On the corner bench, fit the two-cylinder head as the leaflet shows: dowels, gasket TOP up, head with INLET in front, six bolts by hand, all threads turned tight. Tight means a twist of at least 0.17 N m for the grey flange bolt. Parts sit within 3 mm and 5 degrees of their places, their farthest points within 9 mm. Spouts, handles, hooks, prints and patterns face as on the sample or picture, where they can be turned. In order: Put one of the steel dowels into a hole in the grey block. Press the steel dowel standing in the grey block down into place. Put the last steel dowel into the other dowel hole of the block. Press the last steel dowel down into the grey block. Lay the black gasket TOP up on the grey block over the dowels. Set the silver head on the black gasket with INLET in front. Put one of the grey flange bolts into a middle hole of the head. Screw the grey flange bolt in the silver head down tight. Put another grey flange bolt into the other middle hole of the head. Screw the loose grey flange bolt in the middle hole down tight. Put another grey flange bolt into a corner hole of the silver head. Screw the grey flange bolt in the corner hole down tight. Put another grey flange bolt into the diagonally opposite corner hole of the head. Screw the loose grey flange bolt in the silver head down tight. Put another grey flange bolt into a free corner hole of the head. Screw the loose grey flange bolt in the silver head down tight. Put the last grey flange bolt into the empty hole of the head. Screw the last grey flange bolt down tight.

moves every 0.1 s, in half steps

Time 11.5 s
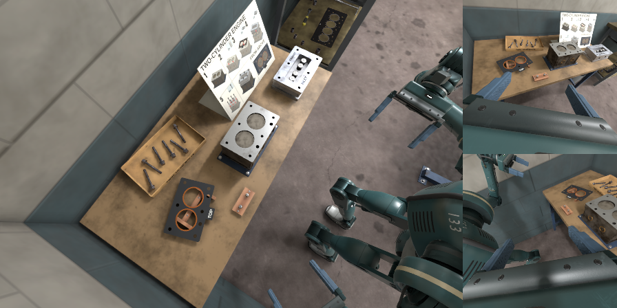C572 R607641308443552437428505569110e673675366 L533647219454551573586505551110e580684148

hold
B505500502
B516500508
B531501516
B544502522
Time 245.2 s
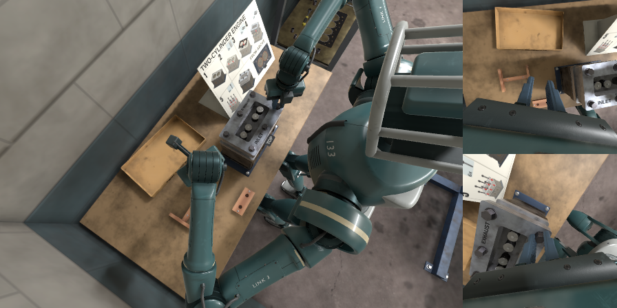C572 R538671348500600500600500505016e583599406 L473657289478594527578500563025e485638207

R502498499499524498500
hold
hold
R502500499500484500510
R502500499500462500500
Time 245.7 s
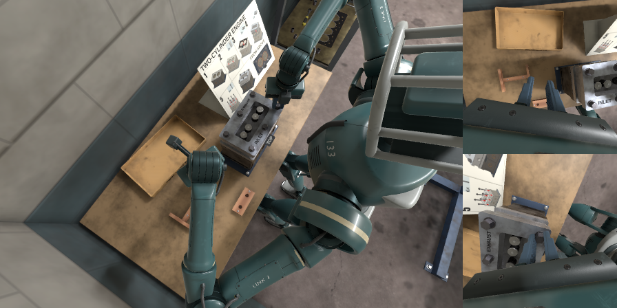C572 R538671348499600501600501499017e583599406 L473657289478594527578500563025e485638207

R500500500499430498500
R498500501499400498500e494522509
R500500500500388500500
R500498500500384500500
R500500500500384500500
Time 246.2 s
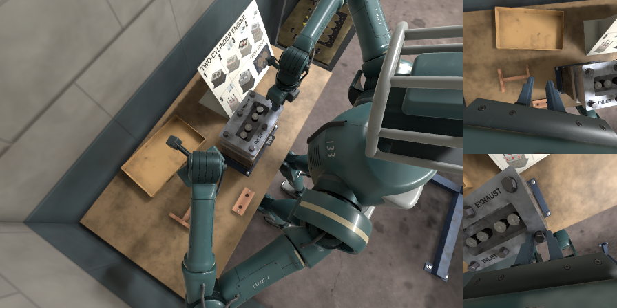C572 R538671348500600500571500571026e581605408 L473657289478594527578500563025e485638207

R500502500498384501500e494524509
R500500500498384501500
R500500500500384500500
R500500500500386500500e495520506
R500500500500384500500
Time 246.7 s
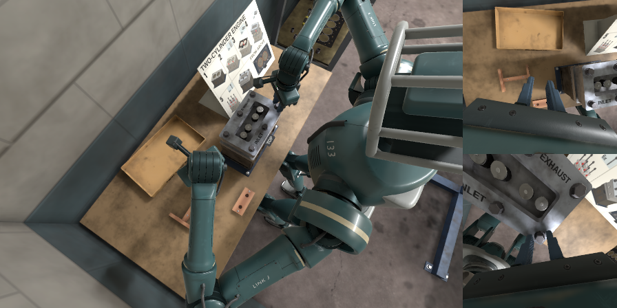C572 R538671348500600500458500591026e579612411 L473657289478594527578500563025e485638207

R500500500500384500500
R500500500500384500500
R500500500498384501500e498518504
R500500500498384501500
R500500500500386500500
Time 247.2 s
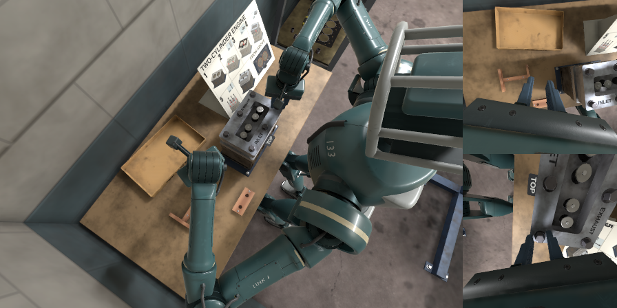C572 R538671348500600500400500503026e578618412 L473657289478594527578500563025e485638207

R500500500500386500500e494518502
R500500500500384500500
R501500502500384500500
R500500500500384500500e496514501
R500500500500384500500
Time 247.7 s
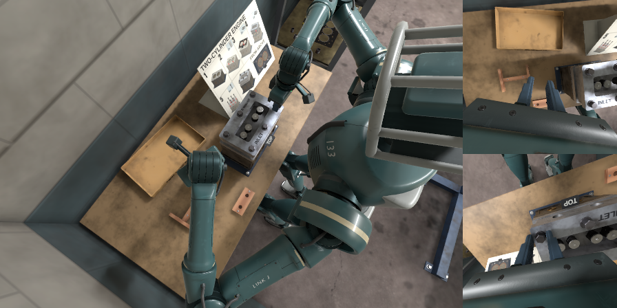C572 R539671348500600500452500412026e577623412 L473657289478594527578500563025e485638207

R500500500500384500500
R500502500500384500500
R500500500500384500500e494514499
R500500500500392500500
R500500500500434500500
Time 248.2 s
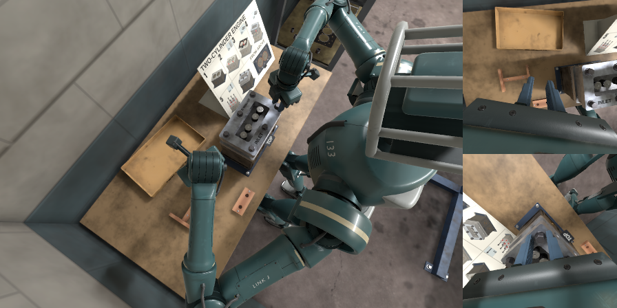C572 R539671348500600500555500417026e575628413 L473657289478594527578500563025e485638207

hold
hold
R500500500500500500500
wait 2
R500500500500516500474
R500500500500538500500
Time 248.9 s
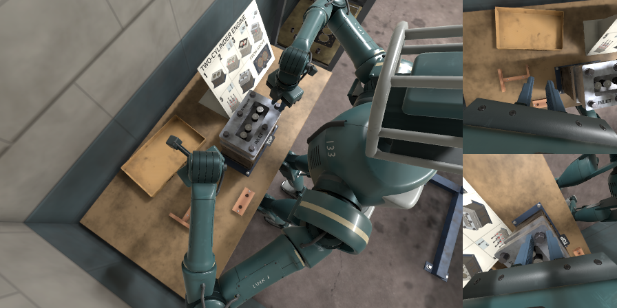C572 R539671348500600500560500420024e575629413 L473657289478594527578500563025e485638207

R500500500500570500500
R500500500500600500500e503482498
R498500501500614500500
R498500501502618499500e503478498
R498500501502618499500
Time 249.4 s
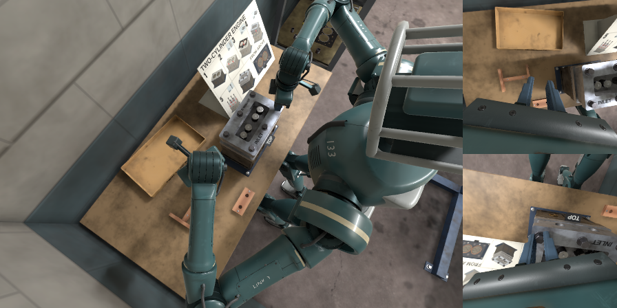C572 R539671348500600500473500404016e576624412 L473657289478594527578500563025e486638207

R498500501500618500500
R500500503502618499500e506478498
R500500503502618499500
R500500503502618499500
R500500503502616499500e506476498
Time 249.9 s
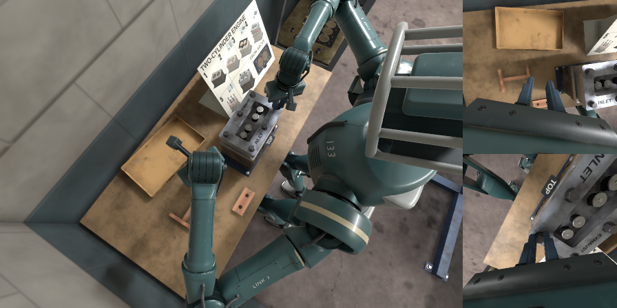C572 R538671348500600500402500482016e577619412 L473657289478594527578500563025e485638207

R500500503499616498500
R501500502500618497500
R502500503500618497500e506476495
R502500503499618498500
R502500503499618498500
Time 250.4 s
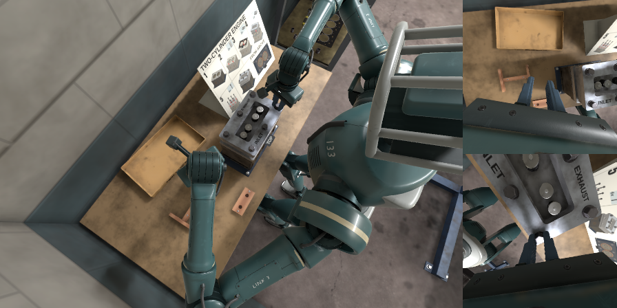C572 R538672348499600500441499581016e579613411 L473657289478594527578500563025e485638207

R502500503499618498500
R503500500499616498500e508470491
R503500500499616498500
R503500500499618498500
R503500500499618498500
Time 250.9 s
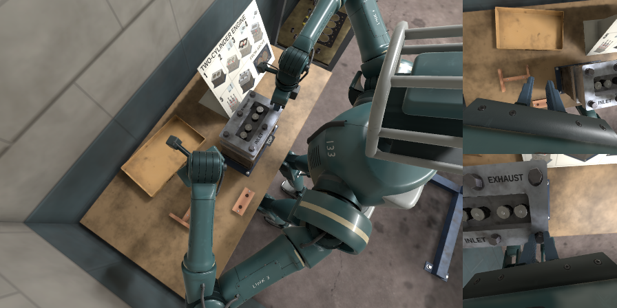C572 R538672348500600501547500588016e581606409 L473657289478594527578500563025e485638207

R503500500499616498500
R503500500499616498500e509472488
R502500499499618498500
R502500499500610500500
R502500499500566500500
